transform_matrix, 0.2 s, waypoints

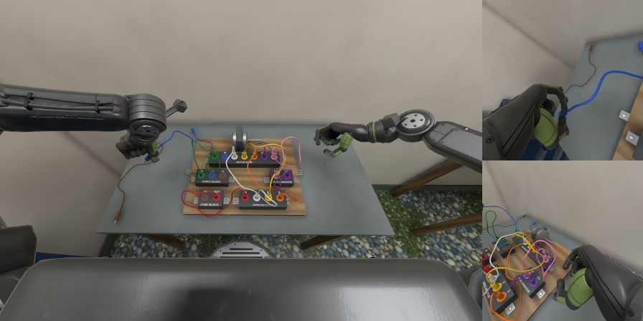R 429 -263 151, -25 54 -80, 91 40 -1, 12, tips 17 28 106, 17 66 108, 6 44 74, -10 41 66, -21 39 60. L 377 282 168, -19 7 -98, -50 -87 3, 0, tips 16 -36 105, 27 -54 108, 6 -46 62, -10 -43 55, -22 -42 51. Base. Head 0 56. Camera 93 -1 586, 56 0 -83, 0 -100 0
right matrix: -0.320 0.915 -0.247 0.429 0.736 0.404 0.543 -0.263 0.597 -0.007 -0.802 0.151; gripper: 0.012; thumb: 0.017 0.028 0.106; index: 0.017 0.066 0.108; middle: 0.006 0.044 0.074; ring: -0.010 0.041 0.066; little: -0.021 0.039 0.060
left matrix: 0.846 -0.498 -0.189 0.377 -0.494 -0.866 0.069 0.282 -0.198 0.035 -0.980 0.168; gripper: 0.000; thumb: 0.016 -0.036 0.105; index: 0.027 -0.054 0.108; middle: 0.006 -0.046 0.062; ring: -0.010 -0.043 0.055; little: -0.022 -0.042 0.051
base: 0.000 0.000 0.000
head: 0.002 0.979

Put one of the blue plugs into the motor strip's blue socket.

right matrix: -0.321 0.915 -0.246 0.429 0.736 0.404 0.544 -0.263 0.597 -0.007 -0.802 0.151; thumb: 0.017 0.028 0.107; little: -0.021 0.039 0.059
left matrix: 0.780 -0.625 -0.045 0.407 -0.625 -0.781 0.009 0.257 -0.041 0.021 -0.999 0.196; thumb: 0.020 -0.046 0.100; index: 0.021 -0.043 0.100
head: 0.002 0.976
